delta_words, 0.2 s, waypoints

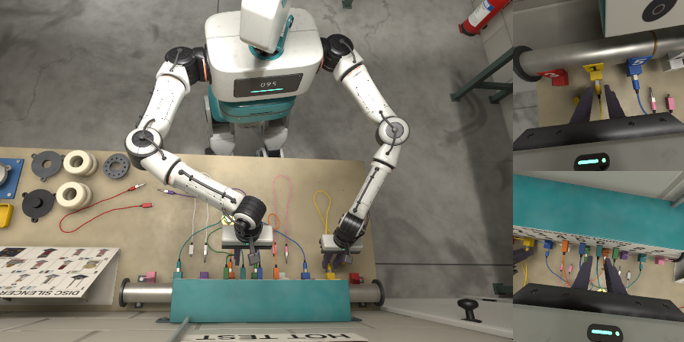R 50 943 42, 0 93 -37, -100 1 1, 29. L 372 1144 39, 0 91 -42, -100 0 0, 29. Base. Camera 1214, 9 94 32, 100 -9 0

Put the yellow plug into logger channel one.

R down 1 L up 30 away 10 tipaway 0 B500500500
